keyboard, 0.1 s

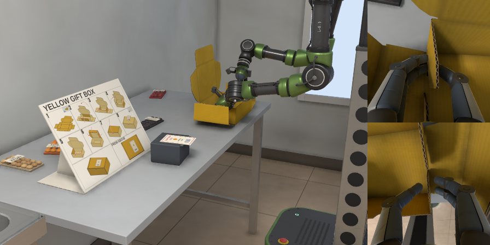R 280 561 2132, -3 100 1, 43 0 90, 23, tips 0 -21 145, 12 19 147, -12 19 146. L 114 607 1939, -61 70 36, 47 -4 88, 0, tips 0 8 144, 12 -8 146, -12 -6 145. Base. Camera 632, 0 31 95, 100 0 0

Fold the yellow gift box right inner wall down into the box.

R> d2 r13 w9 k3 e1 j2 z4 thumb 0 0 1
